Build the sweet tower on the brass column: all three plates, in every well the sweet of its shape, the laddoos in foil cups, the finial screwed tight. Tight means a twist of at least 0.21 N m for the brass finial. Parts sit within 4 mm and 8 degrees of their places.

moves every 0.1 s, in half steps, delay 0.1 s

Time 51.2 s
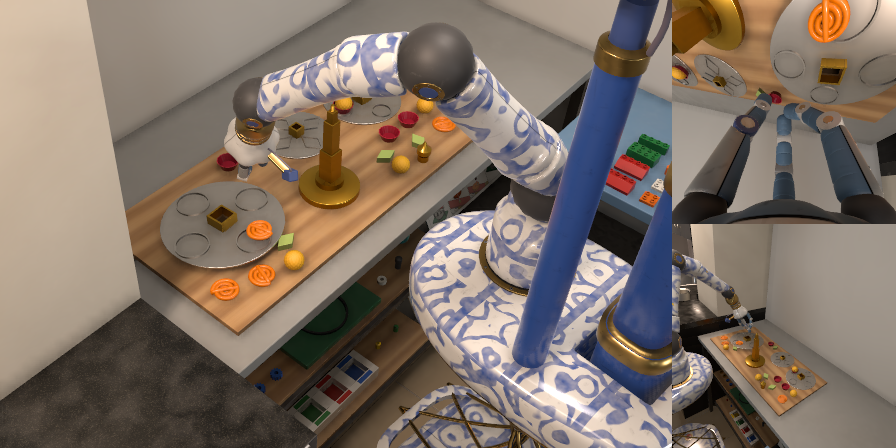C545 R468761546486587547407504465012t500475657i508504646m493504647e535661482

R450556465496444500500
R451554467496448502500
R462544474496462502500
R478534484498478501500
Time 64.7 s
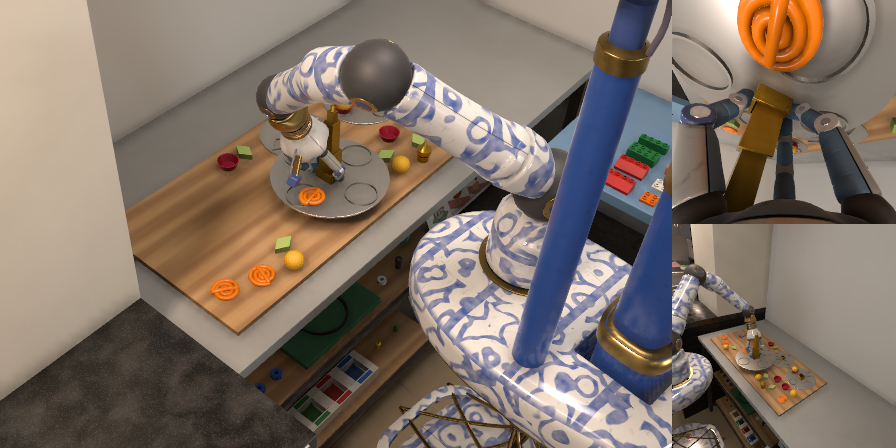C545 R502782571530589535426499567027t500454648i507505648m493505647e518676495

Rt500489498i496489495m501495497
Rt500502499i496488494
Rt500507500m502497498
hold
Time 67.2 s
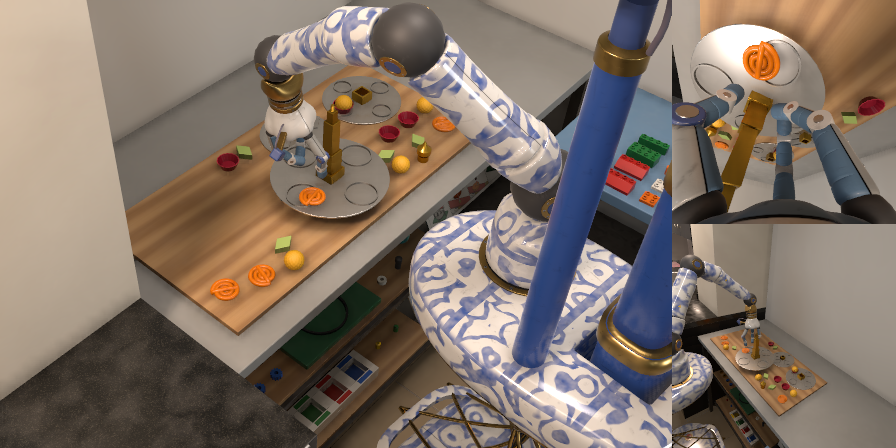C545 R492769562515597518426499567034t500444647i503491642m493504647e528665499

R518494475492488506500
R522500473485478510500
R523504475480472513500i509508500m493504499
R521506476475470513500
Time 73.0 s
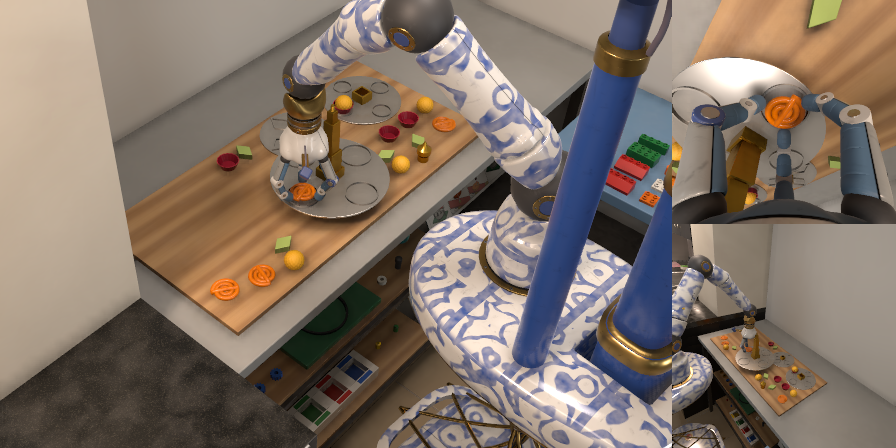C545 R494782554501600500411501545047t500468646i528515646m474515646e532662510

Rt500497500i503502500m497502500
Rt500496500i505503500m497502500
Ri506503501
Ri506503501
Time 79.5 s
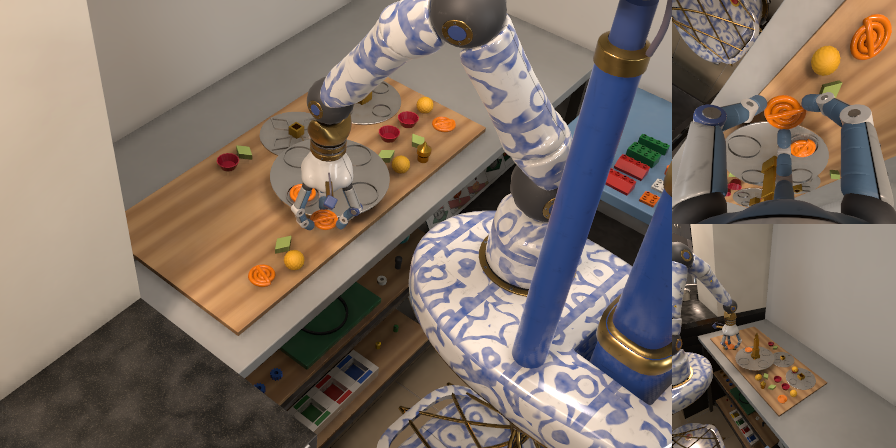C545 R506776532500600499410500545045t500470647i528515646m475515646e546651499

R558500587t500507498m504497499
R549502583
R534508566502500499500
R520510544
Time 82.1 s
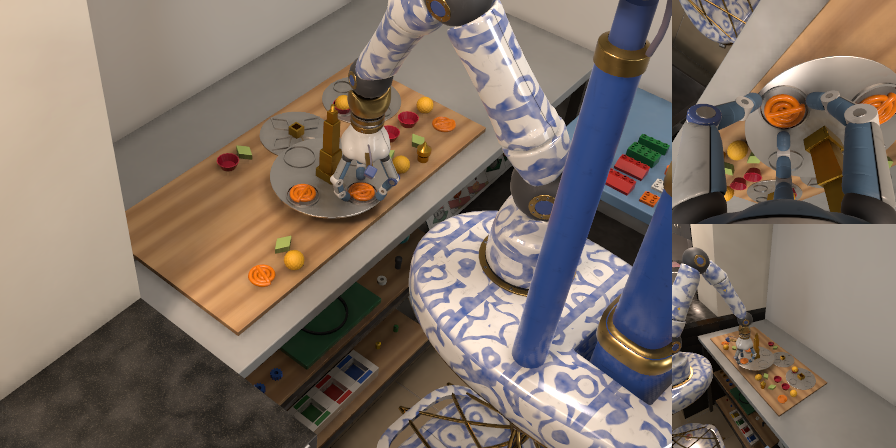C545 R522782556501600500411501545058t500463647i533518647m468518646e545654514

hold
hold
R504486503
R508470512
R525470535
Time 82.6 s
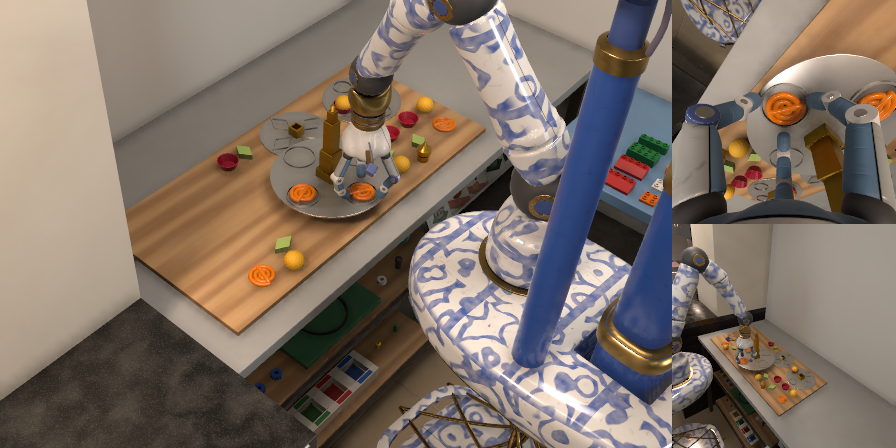C545 R522780556501600500410501545058t500463647i532519646m468518646e545653513

R539478559
R549486574e508504532
R555492580e504508538
R558498583e503512546
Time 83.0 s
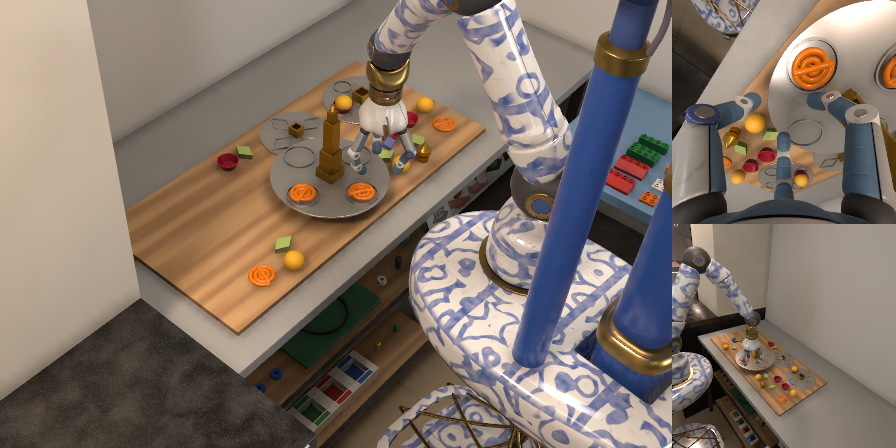C545 R531776569500600499411501545058t500463647i532519646m468518646e549652518

R558500583
R558502583
R558504583
R557506581
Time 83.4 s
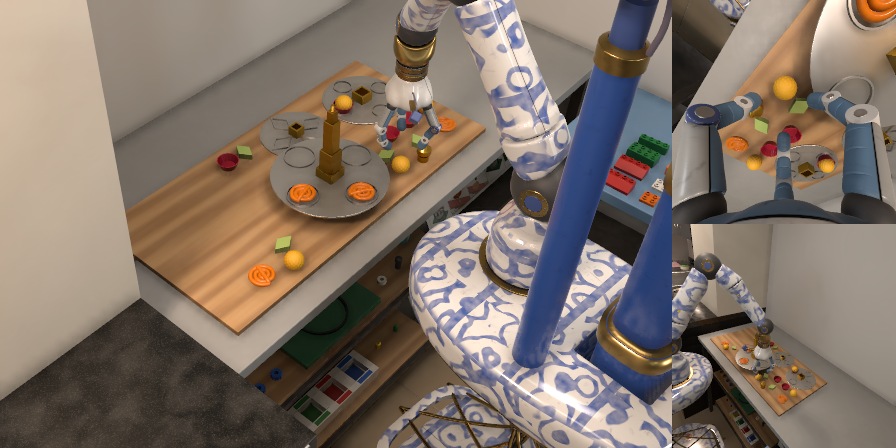C545 R544776587500600499410501545058t500463647i532519646m468518646e551656529

R557506581
R557508581
R557510581e511534557
R554512578e510536555
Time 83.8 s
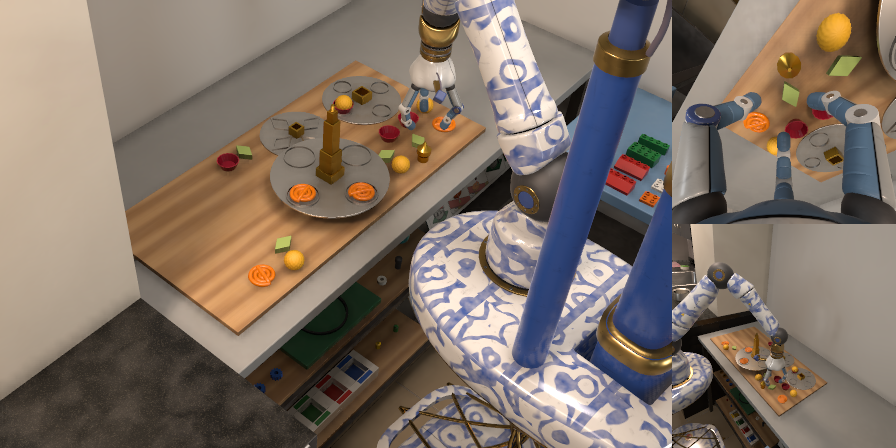C545 R557778605501600499411501545058t500463647i532519646m468518646e553662542

R549514569e516536553
R537516551e516528539
R524514533503500501500e509520527
R511508517
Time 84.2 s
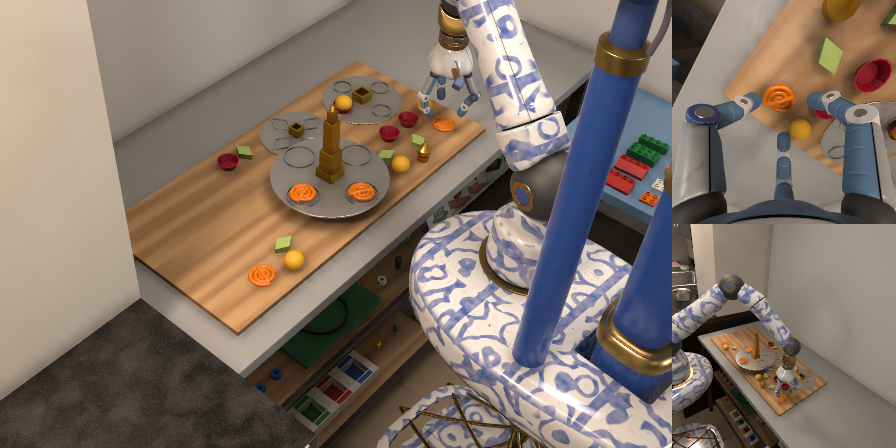C545 R566781618501600499410501545058t500463647i532519646m468518646e556670553

hold
hold
hold
hold
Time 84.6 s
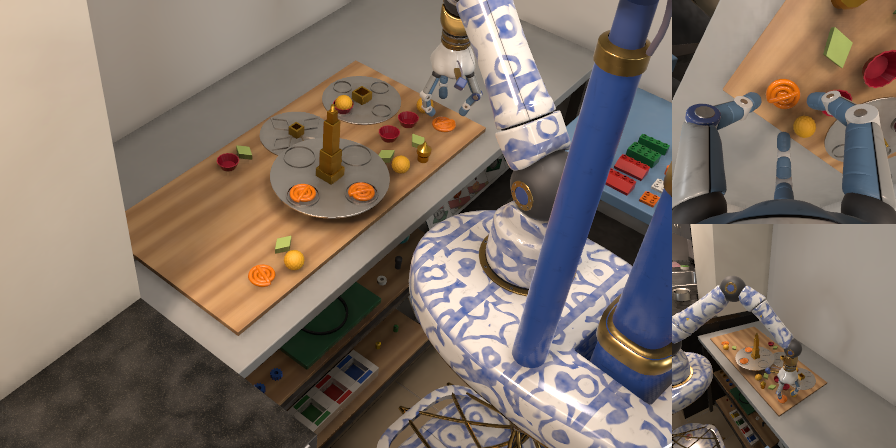C545 R567781620500600500410500545058t500463647i532519646m468518646e557671555

R501516497
R500532496
R501536497
R501534497
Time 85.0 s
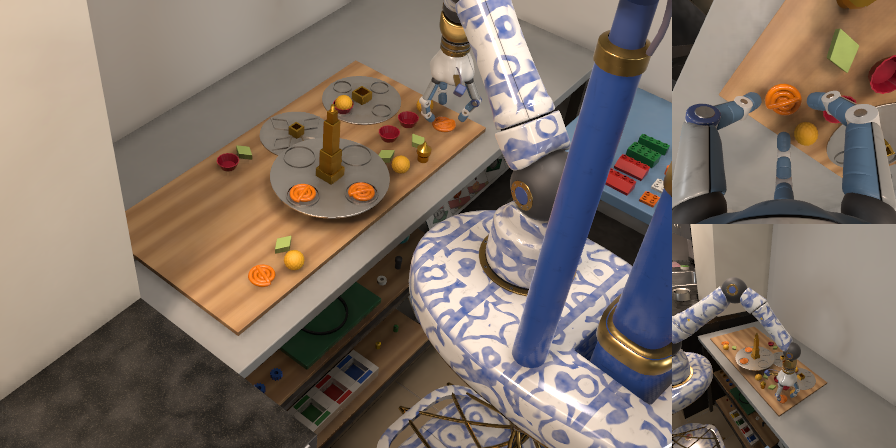C545 R567786619500600500410500545058t500463647i532519646m468518646e556672556

R499528498
R500518500
R500510500
hold
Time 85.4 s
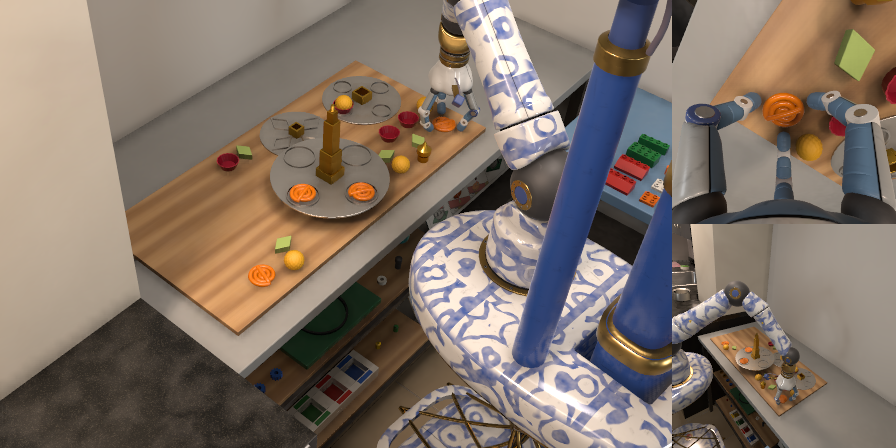C545 R567791619500600500411501545058t500463647i532519646m468518646e556675559

hold
Rt500503500i498499500m502499500
Rt500509500i493496500m507496500
Rt500512500i490494500m510495500
Rt500503499i497498499m503499499
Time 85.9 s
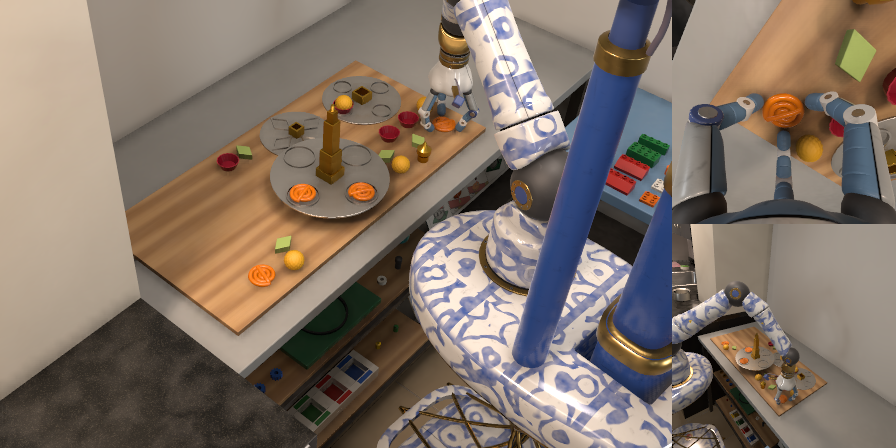C545 R567791619500600500410501545050t500468647i529517646m471516646e556675559

Rt500505498i494496498m506496498
Rt500506497i492495497m508495497
hold
hold
R493486495
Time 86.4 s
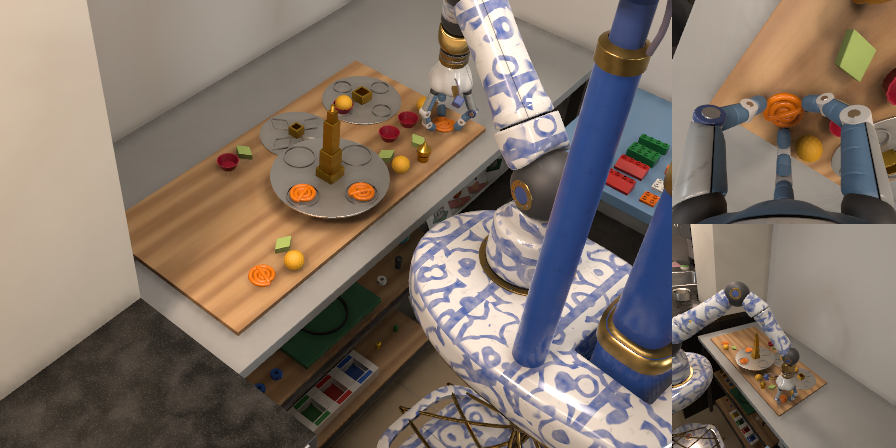C545 R567792619500600500410500545045t500470646i527515646m473515646e556675559

R482472487500498500500
R462464470500488500500
R441464456500476500500
R428466447500466500500
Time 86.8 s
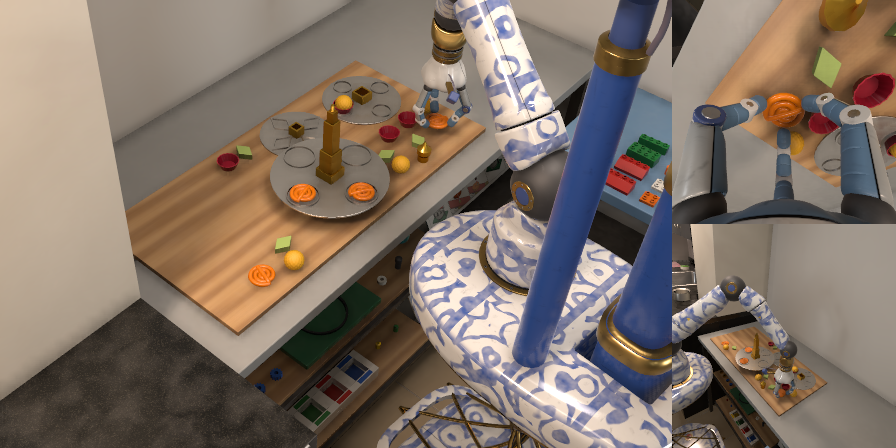C545 R561786615500600500408500539045t500470646i527515646m474515646e555671554

R422470441499460498500
R419474438497456499500e477472447
R418476437498454501500
R416480437498454501500
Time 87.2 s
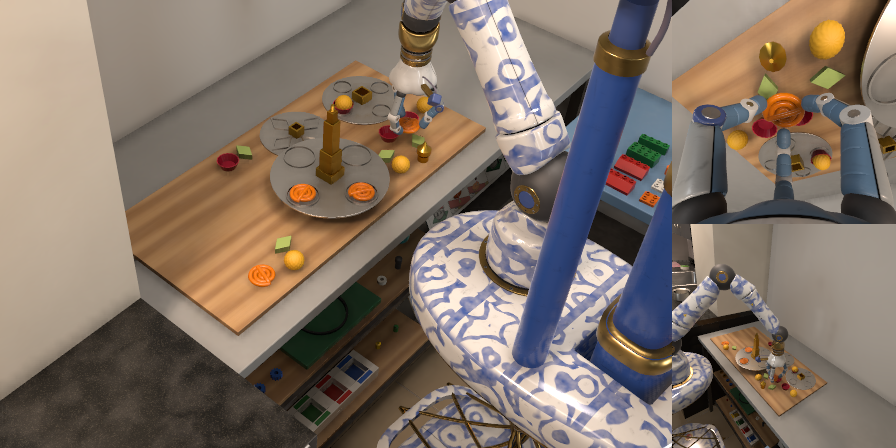C545 R544779602500600500400500509045t500470646i527515646m474515646e551663543

R419482438500456500500
R420486440500460500500
R427492445498466501500
R445500459497478499500
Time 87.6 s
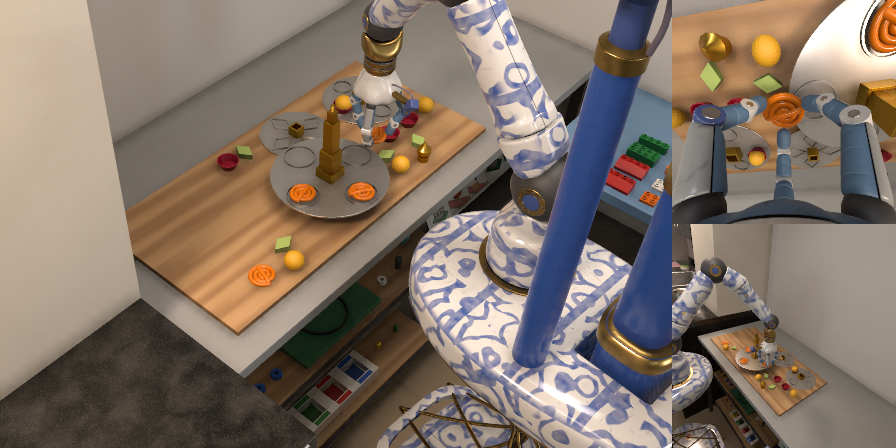C545 R526776589500600501403500477045t500470646i527515646m474515646e548659533

R466506473500488500500
R482504487498494501500
R495500496498498501500
hold
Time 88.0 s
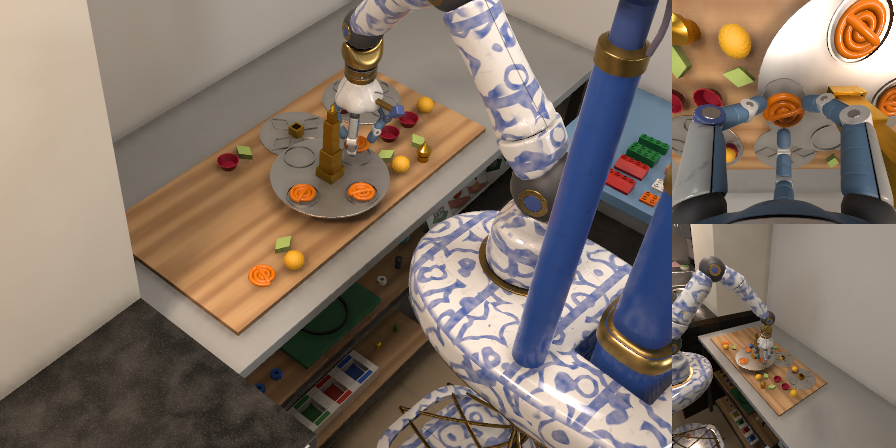C545 R519777583501600500405501468045t500470646i527515646m474515646e546659530

hold
R501514502
R502526504
R501526502
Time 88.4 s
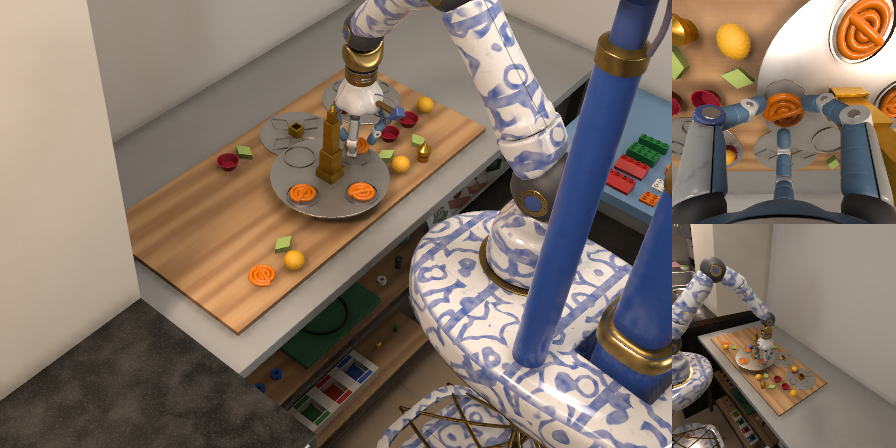C545 R519779584500600500405500468045t500470646i527515646m474515646e545659531

R502520499
R502510499
hold
hold
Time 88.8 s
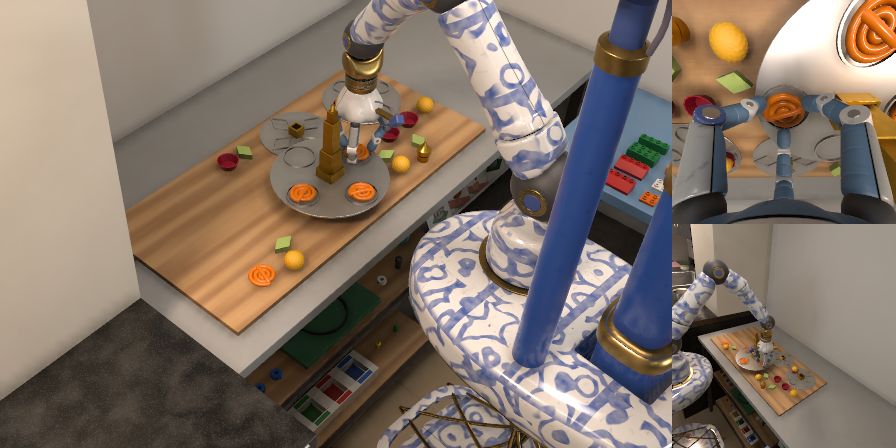C545 R520782584500600500405500468045t500470646i527515646m474515646e544661533

R500502500t500503499i496498499m504497499
Rt500499500i499500500m500499500
Ri501500500m499501500
R500500500t500498500i502501500m498501500
Rt500498500m497502500
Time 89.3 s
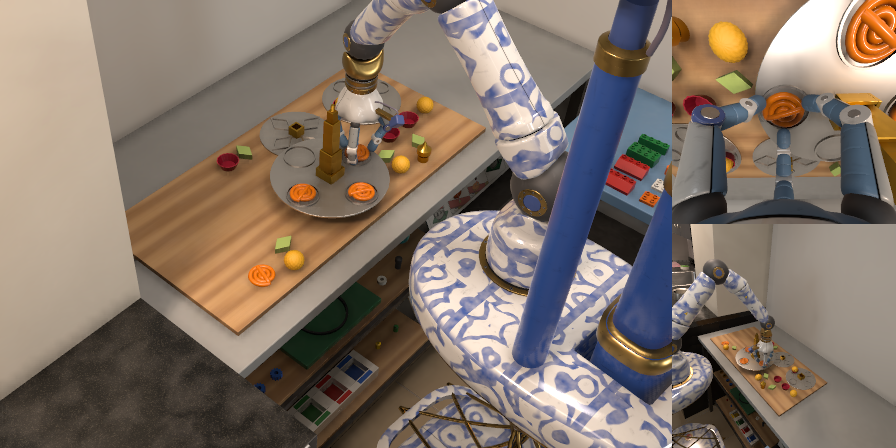C545 R520782584500600500405500468046t500469646i527515646m474515646e544661533

Rt500497500i503502500m496502500
Rt500497500i505503500m496503500
Ri506503500
Ri506504500m499501500
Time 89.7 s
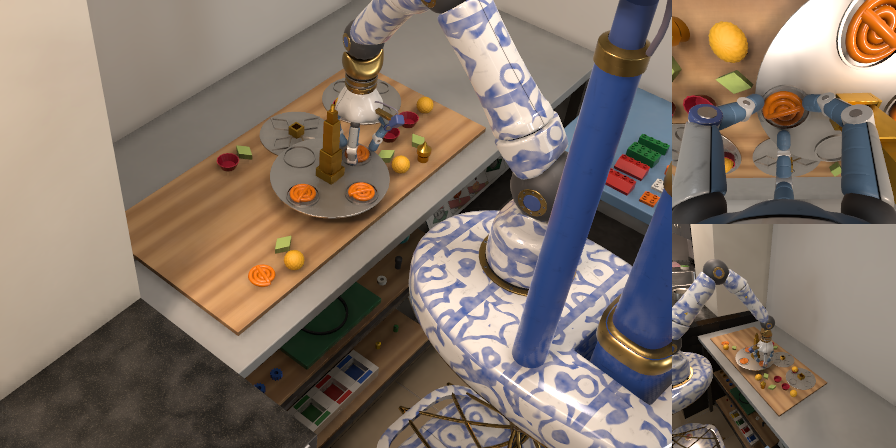C545 R520782584500600500405500468051t500466646i528516646m470517646e544661533

Rt500499500
Rt500499500i500500501m499500500
Rm499500501
hold
Rt500499500
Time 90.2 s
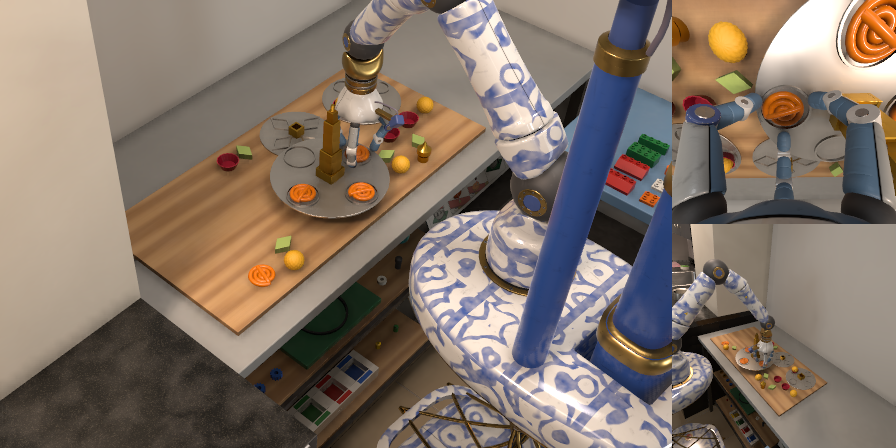C545 R520782584500600500405500468058t500464646i533519647m468518646e544661533

hold
R500490500
R500472500e504488482
R502446495500502500500
R503422487500506500500m500501500
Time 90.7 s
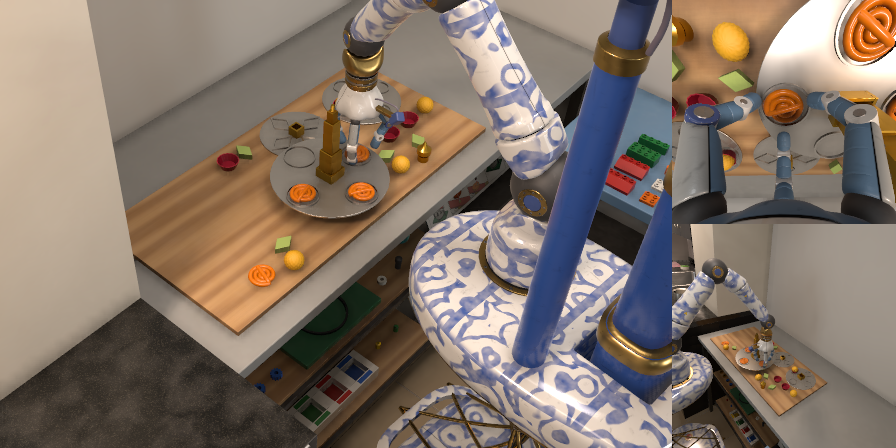C545 R520780584500600500405500468058t500463646i532518647m468518647e545660531

R507410474500508500500
R509408457499510498500
R509412439499512498500
R507426422499514498500
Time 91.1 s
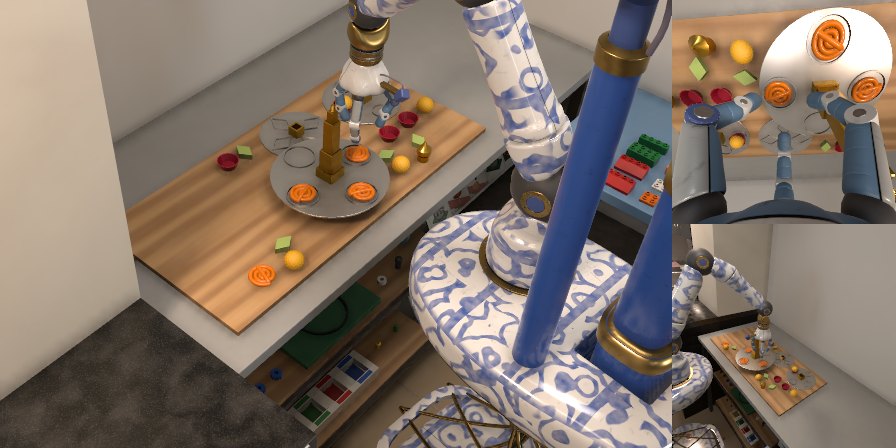C545 R521761578500600500403500474058t500463646i532518647m468519647e554651521

R503444409499514498500
R495460399499514498500
R484478396497514499500
R473496395497516499500
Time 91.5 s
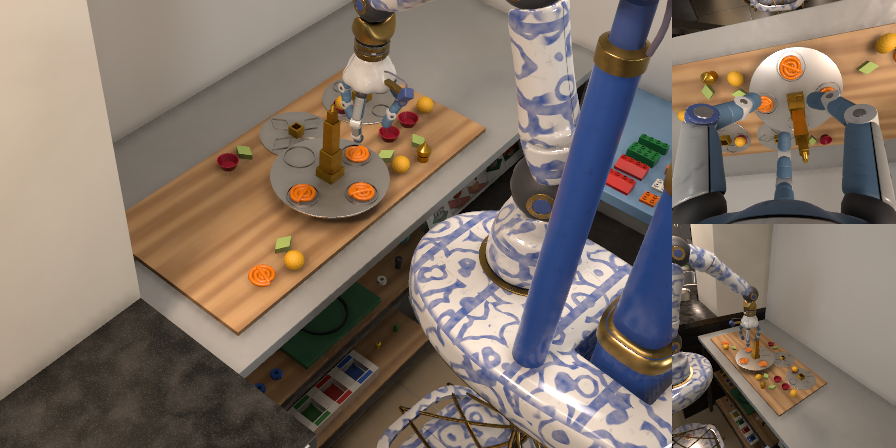C545 R521748559500600501401500484058t500463646i532518647m468519647e569644508

R462512396497516499500
R453522400497516499500
R444532409497516499500
R436542418498514501500
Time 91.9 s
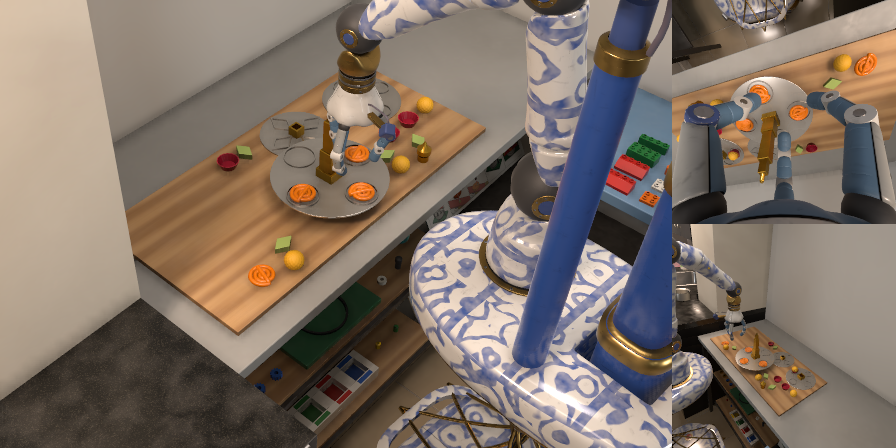C545 R513750537500600500400500496058t500463646i532518647m468519647e572642503

R430548426498514501500
R426552435498514501500
R422556444498514501500e414530481
R421562451498514501500
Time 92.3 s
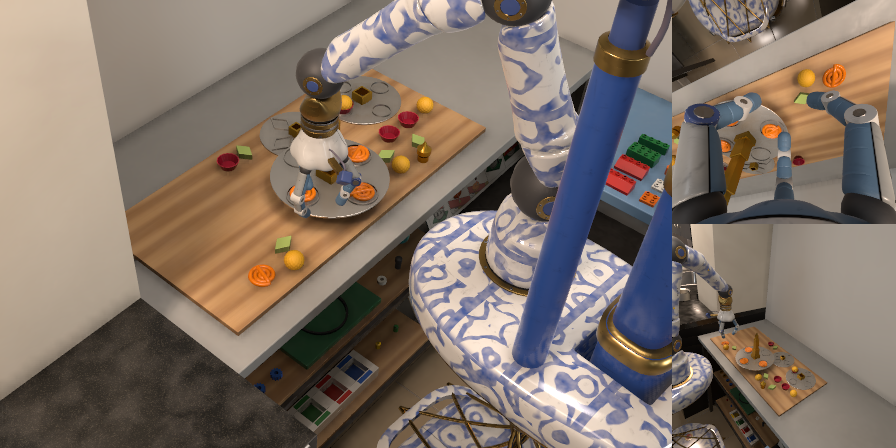C545 R499760521501600500400501507058t500463646i532518647m468519647e558646501

R423566459499514503500
R425570469499512503500
R442566478499510503500
R464554487499506503500
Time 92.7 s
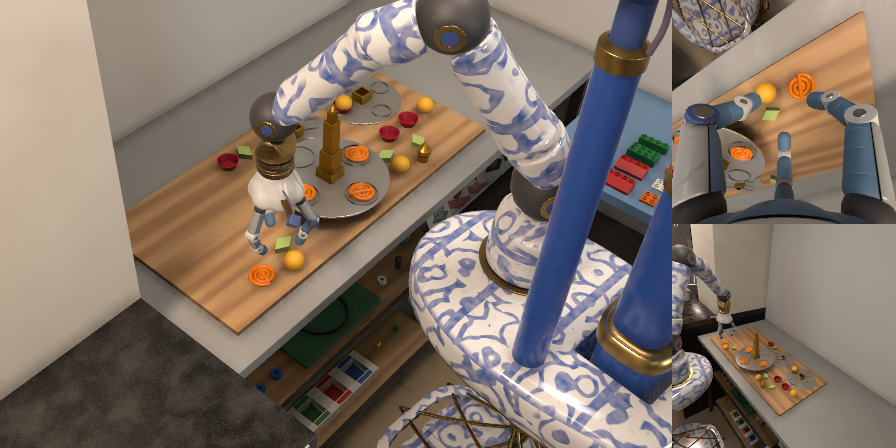C545 R482773513502600500401502517058t500463646i532518647m468519647e539656497

R484534495
R493516499
hold
hold
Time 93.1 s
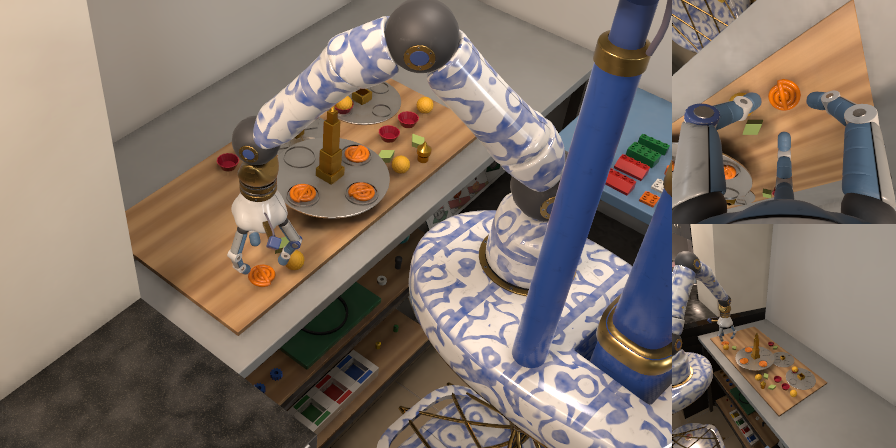C545 R477782511501600500402501520058t500463646i532518647m468519647e532661497

hold
R503516501
R503534501
R501540502
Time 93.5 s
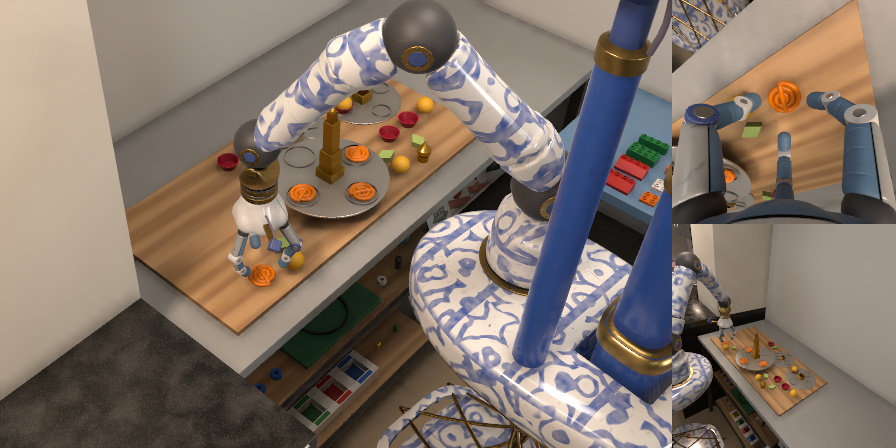C545 R477784511500600500402500520058t500463646i532518647m468519647e531662497

R501538502
R502530499
R500520500
R500510500
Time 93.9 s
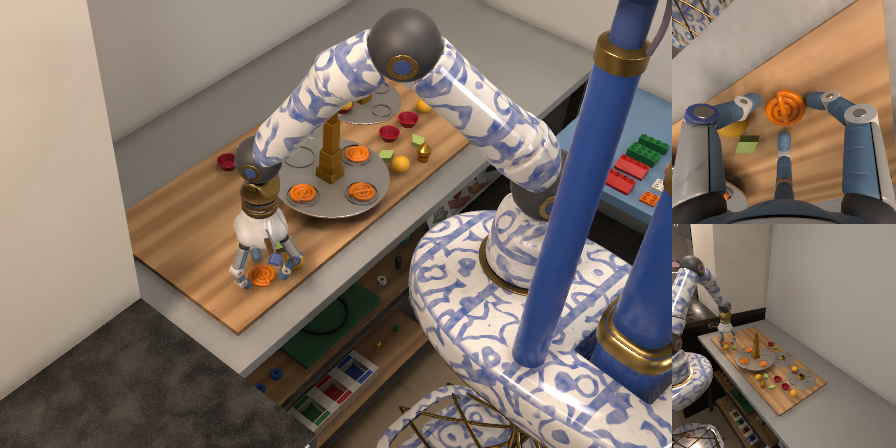C545 R477791511501600500402501520058t500463646i532518647m468519647e527666498

R502506499
hold
Ri499501500
Rt500502500i497499500m502499500
R500508500t500508500i492496500m507496500
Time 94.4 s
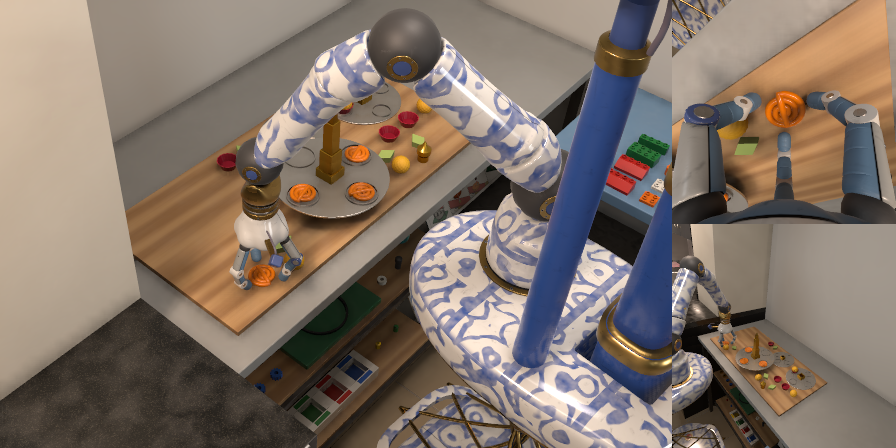C545 R477792511500600500402500520058t500463646i533518647m468519646e527666498

Rt500511500i489494500m510494500
Rt500504500i495498500m505498500
R502510499t500503499i494497498m505497499
Rt500505498i491495497m508495497
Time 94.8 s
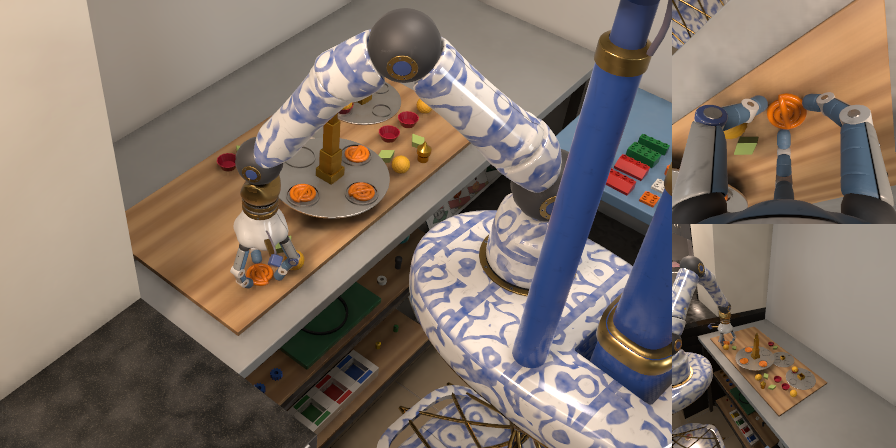C545 R477792511500600500402500520047t500470646i528516647m472516646e527666498

hold
R502508499
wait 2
R494496510
R484486522
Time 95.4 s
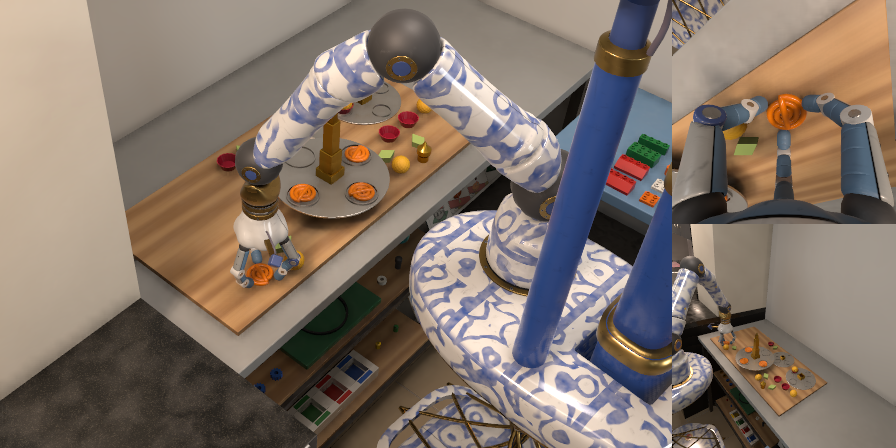C545 R477792511500600500402500520045t500471646i527516646m473516646e526666498

R471474544
R461470565
R459472582
R464474593
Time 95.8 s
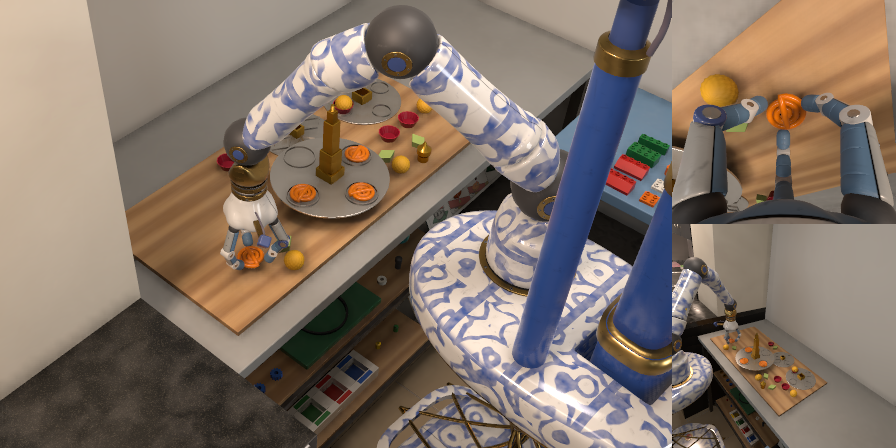C545 R471787520501600500402501520045t500470646i527515646m473515646e525667502

R476476598
R487478601e495516543
R500480601
R514480601
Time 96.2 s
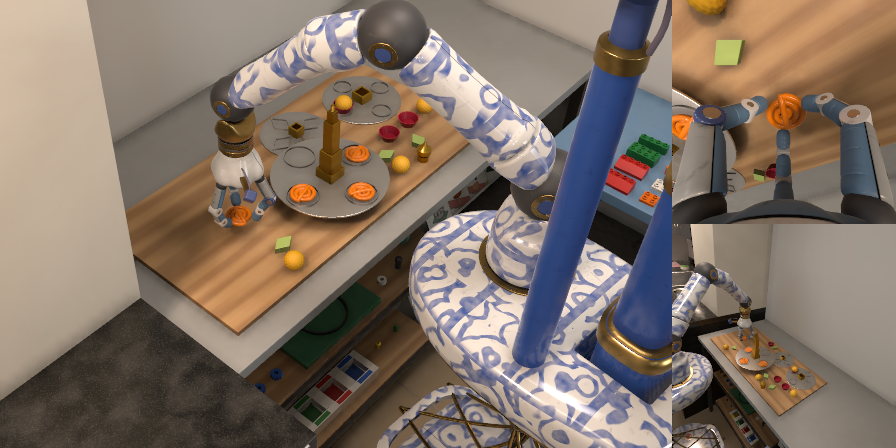C545 R466782541501600499402501520045t500470646i527515646m473515646e524671512

R529484600
R541486593
R556486586
R565488579
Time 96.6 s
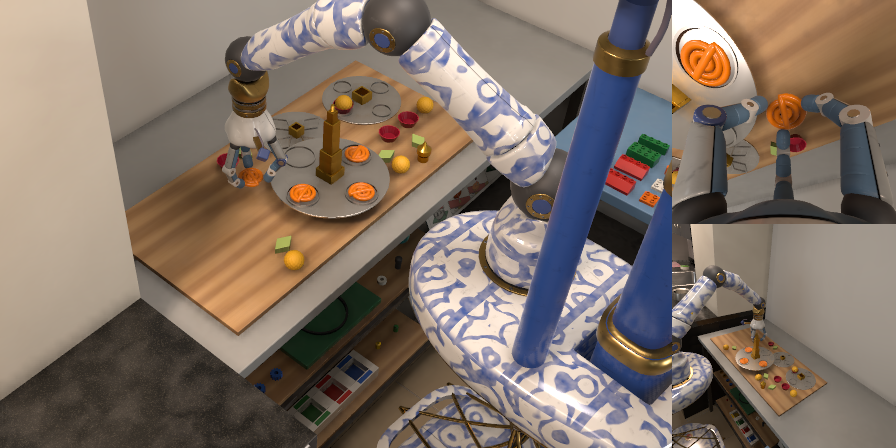C545 R471778563501600499402501520045t500470646i527515646m473515646e526672523

R570492570
R570496558
R559502540i493496498m508497499
R540506525
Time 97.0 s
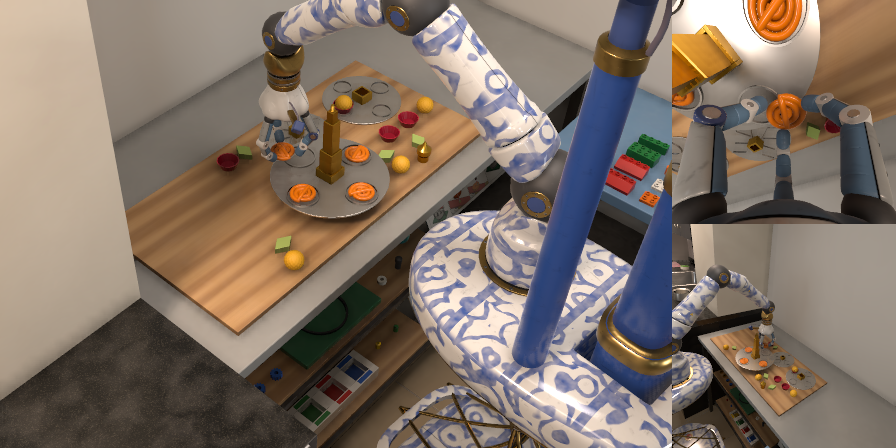C545 R486777578500600499402501520045t500471646i527515646m473515646e534668531

R519506511
R505502502
hold
hold
